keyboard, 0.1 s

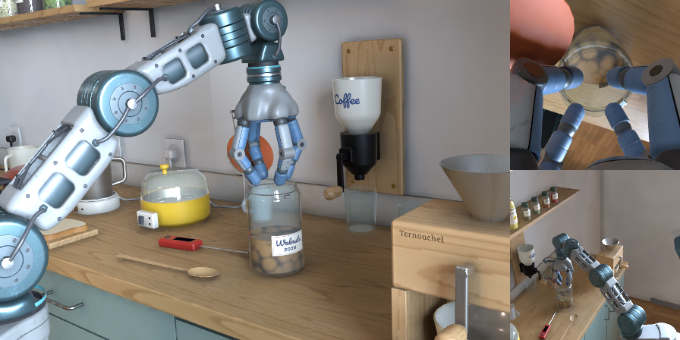R 15 210 1022, 1 100 1, 47 0 -88, 41, tips 0 -30 158, 30 0 158, 0 30 158, -31 0 157. Camera 389, -1 20 98, 100 6 0

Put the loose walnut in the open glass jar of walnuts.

> a4 r17 i1 l2 z11 thumb 0 -3 0 index 4 0 0 middle 0 3 0 ring -3 0 0
